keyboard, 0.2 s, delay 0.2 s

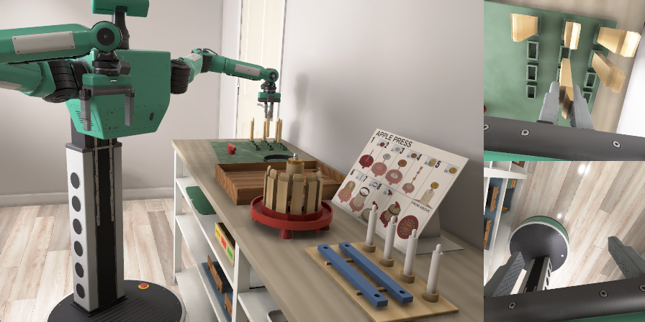R -322 209 1102, 0 100 0, -64 0 -77, 110. L 154 359 2306, 1 100 0, 99 -1 13, 13. Base. Camera 530, 1 26 97, 100 -5 0

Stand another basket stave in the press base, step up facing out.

L> d6 r2 s57 e9 x13
